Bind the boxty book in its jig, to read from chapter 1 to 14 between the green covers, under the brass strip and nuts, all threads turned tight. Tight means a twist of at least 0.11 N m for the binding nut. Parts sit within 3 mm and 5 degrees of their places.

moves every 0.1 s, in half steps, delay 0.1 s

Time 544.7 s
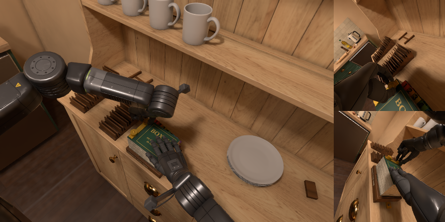C549 R502664329491596526465472589030t556604574i527644596m504653602r482645597l460623585e552601231 L485648369499600500561500421015t516467624i524438625m506437625r490460559l479461553e423590360

L498500503500508500500
Lr500499499l500499499
Rm499479518 L498500503500500500500
hold
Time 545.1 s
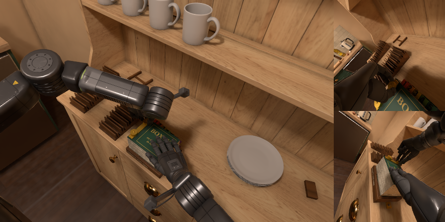C549 R502664329491596526465472589030t556604574i527644596m504653602r482645597l460623585e552601231 L485648369499600500555500417015t517467624i524438625m506437625r490459557l478459552e422590361

L498500503500504500500t501471487r499499499l500499499
L498500503500520500500
L498500503500534500500e477472508
L498500503498542499500
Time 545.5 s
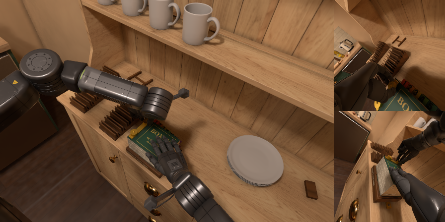C549 R502664329491596526465472589030t556604574i527644596m504653602r482645597l460623585e552601231 L485648368500600500547500412015t517467624i524438625m506437625r490458556l478458551e420588362

L498500503498540499500
L498500503500526500500
L498500503500510500500t500471487r500499500
hold
